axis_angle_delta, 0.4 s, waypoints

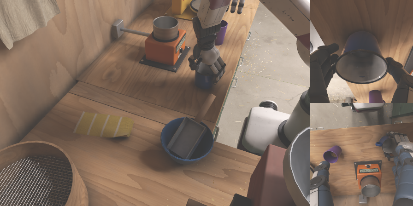R 434 -82 295, 0 0 -100, 0 100 0, 126, tips 0 -75 145, 23 74 147, 0 74 147, -23 74 147. L 480 68 59, -5 -20 -98, 98 -22 0, 93, tips 0 57 145, 23 -52 147, 0 -54 147, -23 -53 147. Camera 334 828 689, 30 -61 -73, -91 -41 -3

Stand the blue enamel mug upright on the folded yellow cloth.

right position: 0.0 0.0 0.0; rotation: -0.76 -0.64 0.09 0.2
left position: 0.0 0.0 0.0; rotation: 0.23 0.25 0.94 0.3; gripper: 8.2; thumb: 0.0 -0.5 0.0; index: 0.0 0.8 0.0; middle: 0.0 0.6 0.0; ring: 0.0 0.7 0.0
